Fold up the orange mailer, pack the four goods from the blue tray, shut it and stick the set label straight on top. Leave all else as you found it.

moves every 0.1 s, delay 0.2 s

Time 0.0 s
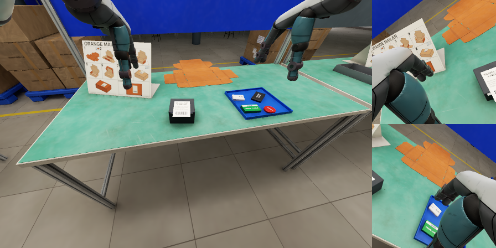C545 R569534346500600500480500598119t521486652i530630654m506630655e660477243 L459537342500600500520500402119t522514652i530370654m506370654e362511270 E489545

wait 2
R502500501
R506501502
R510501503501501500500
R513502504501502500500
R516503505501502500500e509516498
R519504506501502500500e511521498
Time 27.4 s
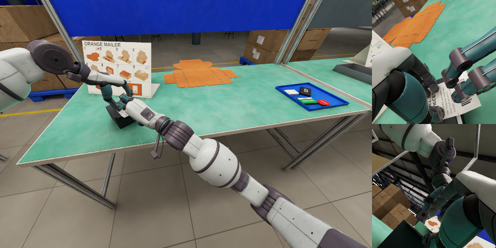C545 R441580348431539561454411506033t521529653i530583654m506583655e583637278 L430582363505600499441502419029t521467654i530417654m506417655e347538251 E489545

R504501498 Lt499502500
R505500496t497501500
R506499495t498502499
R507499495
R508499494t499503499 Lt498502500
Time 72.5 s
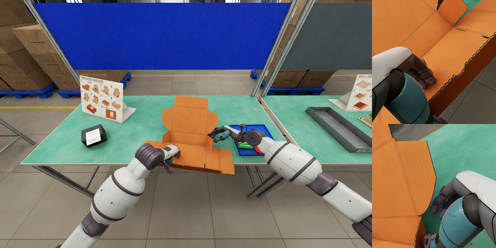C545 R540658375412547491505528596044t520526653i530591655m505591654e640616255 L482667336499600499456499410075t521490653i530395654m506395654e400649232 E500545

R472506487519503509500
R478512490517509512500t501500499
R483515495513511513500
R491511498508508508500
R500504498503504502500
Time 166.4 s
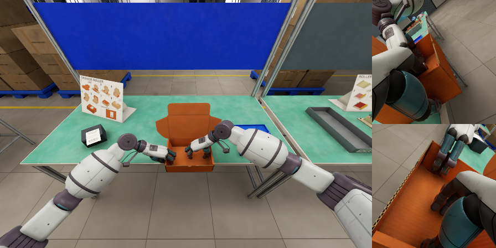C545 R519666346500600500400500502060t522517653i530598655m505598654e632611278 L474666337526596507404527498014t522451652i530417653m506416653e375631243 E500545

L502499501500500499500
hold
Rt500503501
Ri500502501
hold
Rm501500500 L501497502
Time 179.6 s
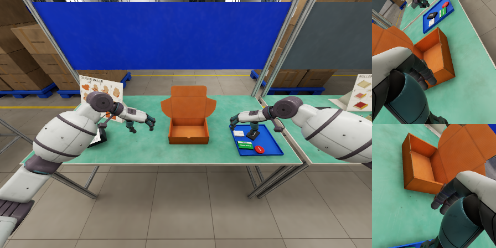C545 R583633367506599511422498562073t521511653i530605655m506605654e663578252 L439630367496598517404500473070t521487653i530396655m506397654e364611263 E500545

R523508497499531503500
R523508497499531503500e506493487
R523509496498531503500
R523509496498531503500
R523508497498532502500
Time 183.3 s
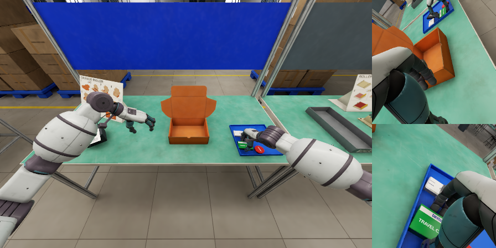C545 R597666368501600500507499600054t521517653i530593655m506591655e659593246 L440630367496598517404500473070t521487653i530396655m506397654e364611263 E500545

Ri500494500
Rt500505500i500498499m500498499
Rt501509500i500496499m500497499
Rt501513499i500494498m500496499
Rt501511499
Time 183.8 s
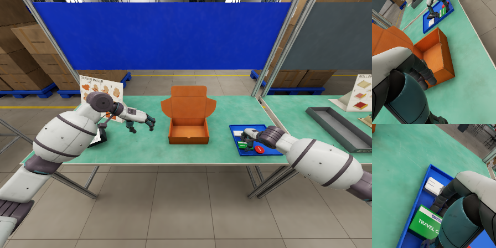C545 R597666368501600501507499600053t521517653i530591655m506591654e659593246 L440630367496598517404500473070t521487653i530396655m506397654e364611263 E500545

Rt501512499i500493499m500496500
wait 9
R500501500
R500499501
R500491501
R499480501
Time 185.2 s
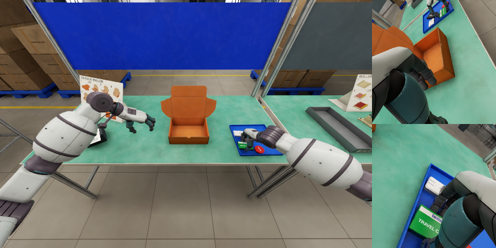C545 R597666368501600500507500600051t521519653i530590655m506590655e659593246 L440630367496598517404500473070t521487653i530396655m506397654e364611262 E500545

R495467503
R490458506
R486452509
R485453510e498492518
R490470507
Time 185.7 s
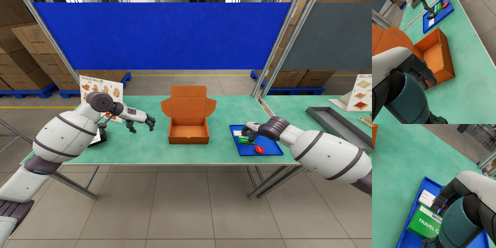C545 R594648370502600501507499600051t521519653i530590655m506590655e660589250 L440630367495598517404500473070t521487653i530396655m506397654e364611263 E500545

hold
R500501499
hold
hold
hold
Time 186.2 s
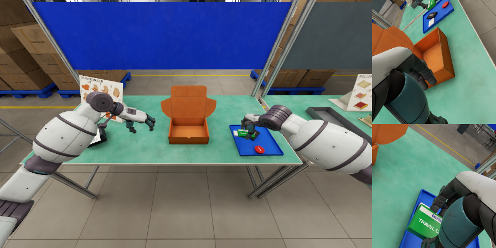C545 R591640372502600501507499600051t521519653i530590655m506590655e659588253 L439630367495598517404500473070t521487653i530396655m506397654e364611262 E500545

hold
hold
hold
R479492515500487500500
R456484528500473500500
R443483531500468500500
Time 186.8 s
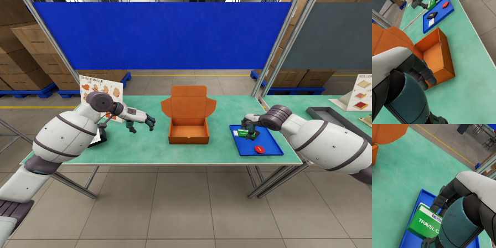C545 R590640372502600500505500600051t521519653i530590655m506590655e658589255 L439630367495598517404500473070t521487653i530396655m506397654e364611262 E500545

R442488526500469500500
R439494517500469500500
R437498510500468500500
R435501506500468501500
R434501506500469501500e465507539
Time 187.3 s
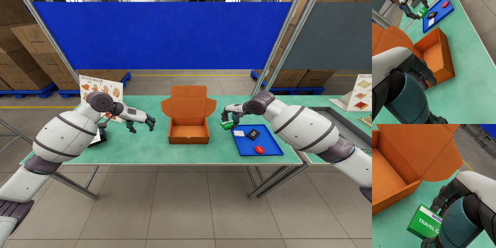C545 R560634385502600501449500586051t521519653i530590655m506590655e643595277 L440630367495598517404500473070t521487653i530396655m506397654e364611262 E500545

R434502507500469501500e461505540
R434502507500468500500e456505541
R434503506500469500500e451505541
R435504505500469501500e447503540
R440506506500469501500
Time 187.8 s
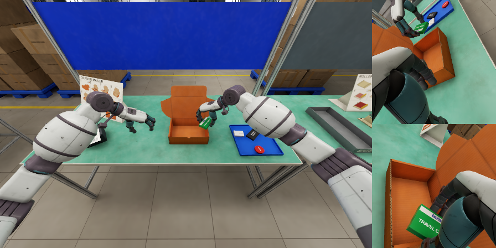C545 R524635388501600502409500543051t521519653i530590655m506590655e621598299 L440630367495598517404500473070t521487653i530396655m506397654e364611262 E500545

R448514505500471500500
R465530503500482500500
R481544501
R495550500
R500547500
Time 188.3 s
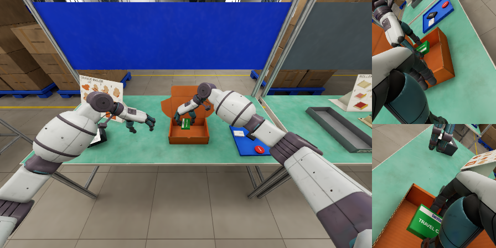C545 R498645390500600501400500498051t521519653i530590655m506590655e598602311 L440630367495598517404500473070t521487653i530396655m506397654e365611262 E500545

R502539500m500496498e496512493
R500530500
R500515500
hold
R501499500
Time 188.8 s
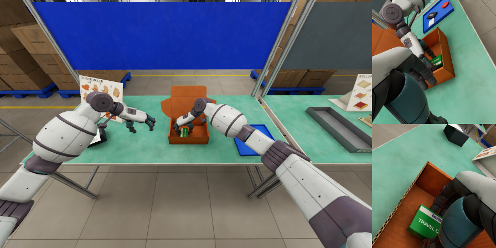C545 R497666391499600501400499499051t521519653i530590655m506590654e594608308 L440630367495598517404500473070t521487653i530396655m506397654e364611262 E500545

hold
hold
hold
hold
R500499500
hold
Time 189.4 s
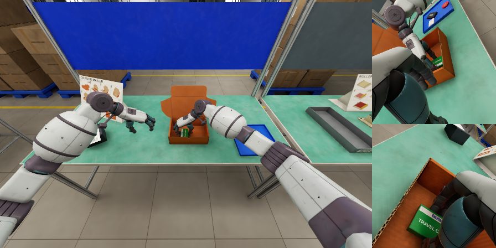C545 R497666390499600502400500499051t521519653i530590655m506590654e594608307 L440630367496598517404500473070t521487653i530396655m506397654e364611262 E500545

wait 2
Rt501506500i500497500m500498500
R499499500t499500500i500499500m500499500
Rt500499500i500501500m500501500
R500496501
R500485501t500499500i500501500m500501500
R500472500i500501500m500502500
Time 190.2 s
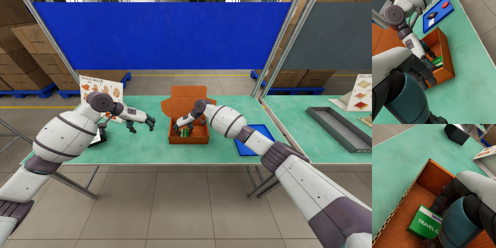C545 R497665390500600502400500499054t521517653i530591655m506591654e594608308 L440630367496598517404500473070t521487653i530396655m506397654e364611262 E500545

R500462499t500496500i500506500m500506500
R501457499t500494500i500510500m500509500
R506453499t500496500i500508500m500508500
R514454499500501500500t501500500e517480505
R533467497499506500500t501503500e532485494
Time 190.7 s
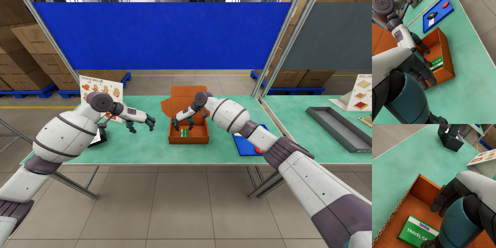C545 R497648391499600502400500499066t521512653i530599655m506598654e598601311 L440630367496598517404500473070t521487653i530396655m506397654e364611262 E500545

R553482496499511500500e544492480
R565494494499513500500t500502500e550497471
R567496494500513500500e549496468
R565499494500512500500e546495467
R564499494499512500500e543492466
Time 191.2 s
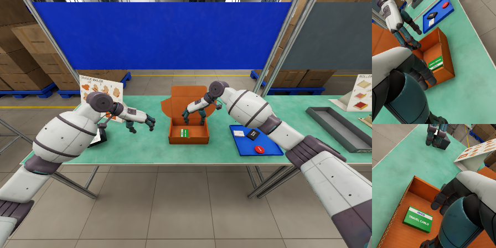C545 R521635388500600502401500515066t522514653i530601655m506601654e621596300 L439630367496598517404500473070t521487653i530396655m506397654e364611262 E500545

R564498494499512500500
R565498494500512500500
R566500495500512500500
R566500497500513500500
R565502500500513500500e528485470
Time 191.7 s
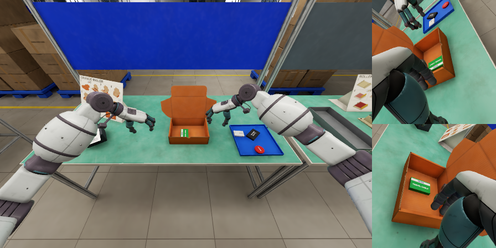C545 R556634385500600502407499537066t521515653i530601655m506601654e642591281 L440630367496598517404500473070t521487653i530396655m506397654e364611262 E500545

R564505501499512500500e525485473
R564506504500512500500
R564509505500512499500
R564508507500512499500
R564510508500513499500
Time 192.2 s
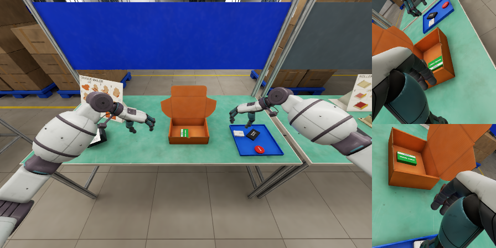C545 R591636386500600502418499558066t521515653i530601655m506601654e655585267 L440630367496598517404500473070t521487653i530396655m506397654e364611262 E500545

R564510508500513500500
R560508507500511500500e507492490
R537506504500507499500
R513501502
R499501500
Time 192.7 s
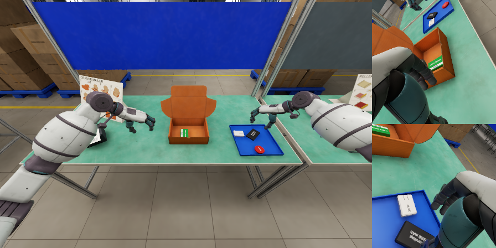C545 R624641390500600501433499574066t521515653i530601655m506601654e659581261 L439630367496598517404500473070t521487653i530396655m506397654e364611262 E500545

hold
hold
hold
R494517500500499500500t500497500i500504500m500504500
R488534501
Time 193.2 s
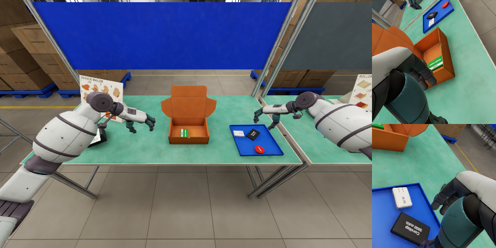C545 R625641390501600501433500575066t521515653i530601655m506601654e659581261 L440630367496598517404500473070t521487653i530396655m506397654e364611262 E500545

R486544501500498500500t500497500
R489539502
R493532501
R497525500
R499522499
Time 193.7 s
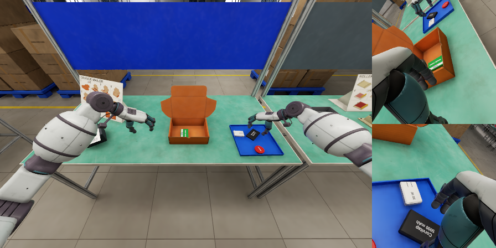C545 R620658391501600501432500573072t521512653i530605655m505605654e654590263 L440630367495598517404500473070t521487653i530396655m506397654e364611262 E500545

R500520500e497505501
R500513500
hold
Ri499500500
hold
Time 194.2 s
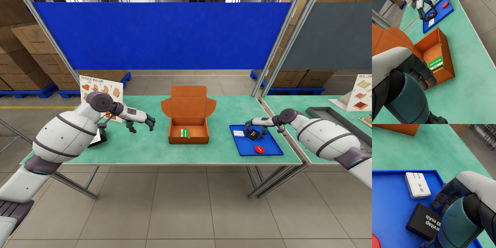C545 R620666391501600502432500573073t522511653i530604655m505605654e653592264 L440630367496598517404500473070t521487653i530396655m506397654e364611263 E500545

Rt500502500i500499500m500498500
R501503500t500505500i500495500m500495500
R501501500
R500500500t500505500m500495500
Rt500504500i500495500m500495500
Rt500504500i500495500m500495500
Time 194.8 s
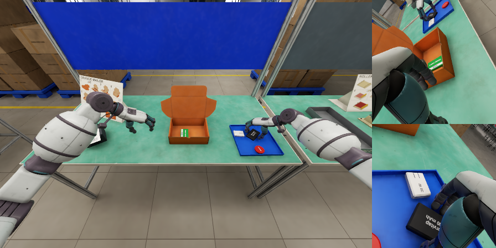C545 R620666391501600501432500573066t522514653i530601655m506600654e653592263 L440630367496598517404500473070t521487653i530396655m506397654e364611262 E500545

Rt500504500i500495500m500495500
R500501500t500504500i500495500m500495500
Rt500504500i500495500m500495500
Rt500499500i500495500m500501500
Ri500495500
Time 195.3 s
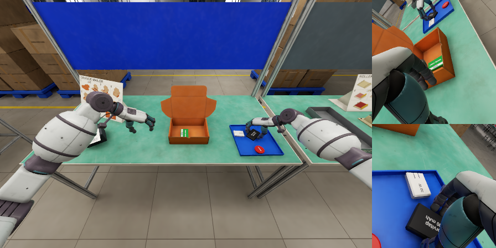C545 R620666391501600501432500573056t522518653i530595655m506594655e653592263 L440629367496598517404500473070t521487653i530396655m506397654e364611262 E500545

Rt500502500i500499500m500499500
R500501500t500507499i500497499m500497499
R500500500t500512499i500496499m500495499
R500498500t501512499i500494499
R500490500m500496499
R499479500i500493499
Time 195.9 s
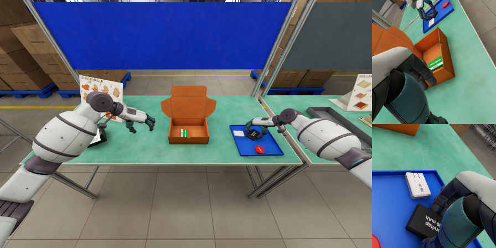C545 R620666390501600501432500573054t522519653i530593654m505593654e653592263 L440630367495598517404500473070t521487653i530396655m506397654e364611262 E500545

R494466499t500510499
R488457498
R483451498
R482452498
R489470499
